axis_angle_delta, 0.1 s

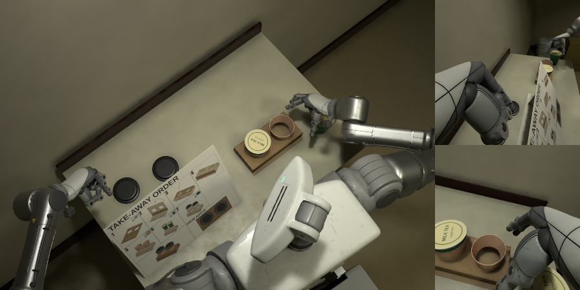R 406 -345 162, 1 40 -92, 100 -4 -1, 104, tips 9 -10 133, 25 112 135, 7 113 135, -11 43 71. L 467 312 374, -37 -34 -86, -67 74 0, 0, tips 22 -47 87, 19 -51 134, 6 -47 80, -11 -43 71. Base. Camera -34 228 1785, 30 -17 -94, -54 -84 -2

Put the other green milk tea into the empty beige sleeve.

right position: -0.7 -3.4 -0.2; rotation: -0.05 -0.02 -1.00 8.5; thumb: 0.0 0.0 0.0; index: 0.0 0.0 0.0; ring: 0.0 0.0 0.0
left position: 0.0 0.0 0.0; thumb: 0.0 0.0 0.0; index: 0.0 -0.1 0.1; middle: 0.0 0.0 0.0; ring: 0.0 0.0 0.0
base: 0.0 0.0 0.0
